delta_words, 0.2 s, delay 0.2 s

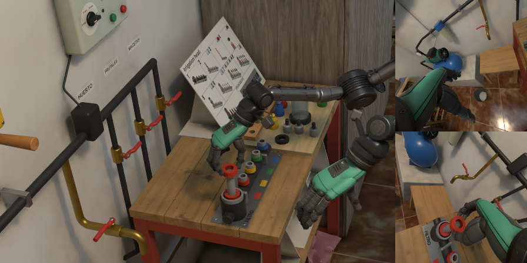R -31 1042 1429, -2 100 -1, -95 -2 -30, 35, tips 15 21 124, 24 71 125, 6 70 125, -10 43 56, -22 41 51. L 177 895 1039, 0 100 0, 99 0 15, 96, tips 15 12 123, 21 -106 124, 4 -106 125, -13 -107 122, -28 -104 102. Base. Camera 1970, -6 54 84, 99 11 0

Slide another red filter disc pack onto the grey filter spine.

R left 1 down 43 away 1 close 15t501514497i500493499m500493498r500500500l500500500 L right 0
